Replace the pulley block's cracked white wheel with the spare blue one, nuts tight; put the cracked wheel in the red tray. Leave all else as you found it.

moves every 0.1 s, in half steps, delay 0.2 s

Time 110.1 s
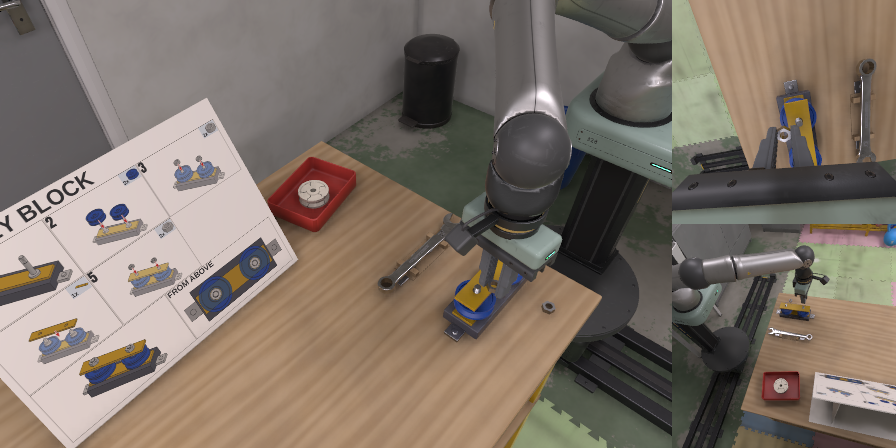C546 R544643355500600500438500578017e568572441

R499516502
R500512500
hold
hold
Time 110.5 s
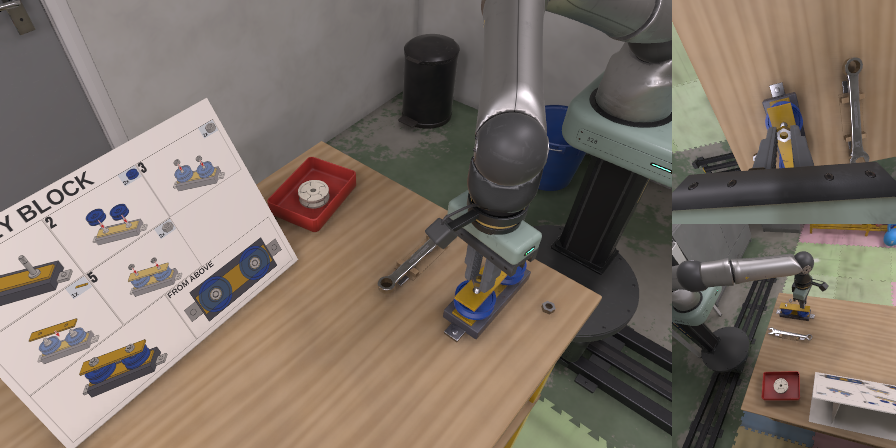C546 R541645358500600500441500580017e567573443

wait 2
R500502500
R500506500
R500508500
R500508500
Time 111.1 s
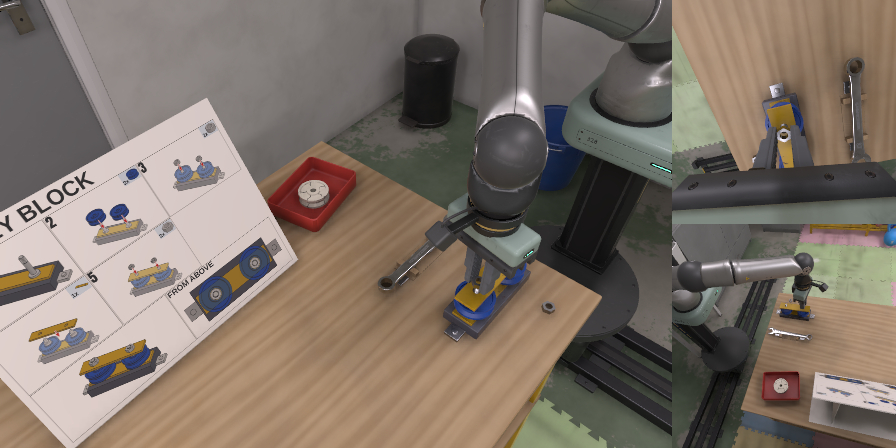C546 R541646358500600500441500580017e567573443

R500508500
R500506500
hold
hold
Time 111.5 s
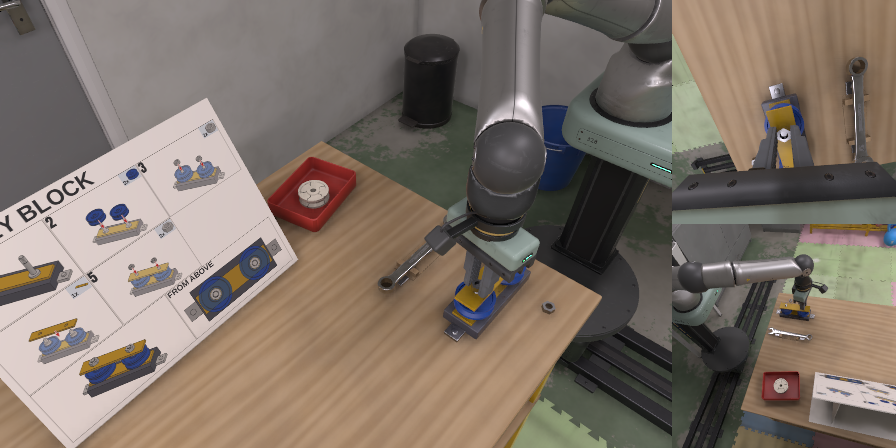C546 R541648357500600500441500580017e567574443

R500502500500548500500e502496499
R500502500500596500500
R500502500500612500500
R500502500501614502500e516480491
R500502500501612502500
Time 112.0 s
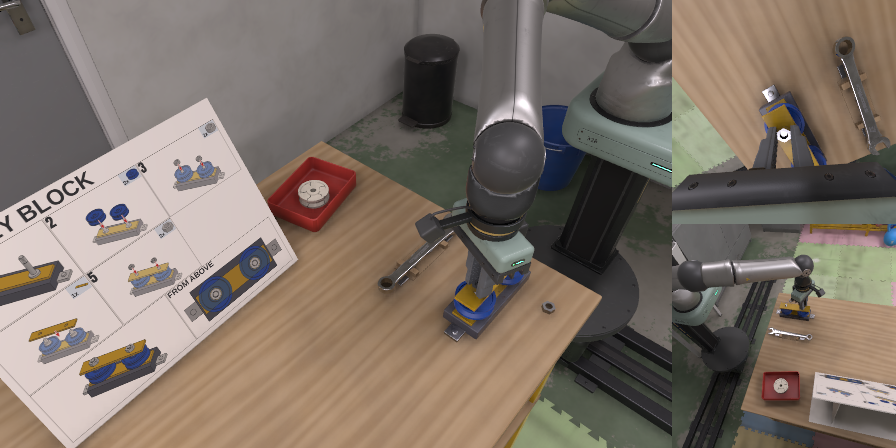C546 R541648357500600500473500596017e567572442

R500502500500612500500
R500502500500612500500
R500502500500614500500
R500502500500614500500e517486487
